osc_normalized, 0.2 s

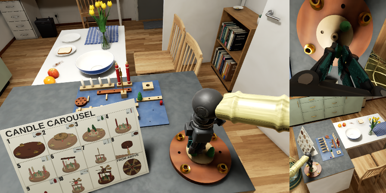R 502 -406 96, 0 0 -100, -100 8 0, 14. Base. Camera 158 -214 698, 73 -3 -69, -8 -100 -4

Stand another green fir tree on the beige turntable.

[-0.001, -0.003, -0.025, 0.000, 0.000, 0.000, 0.82, 0.000, 0.000, 0.000]
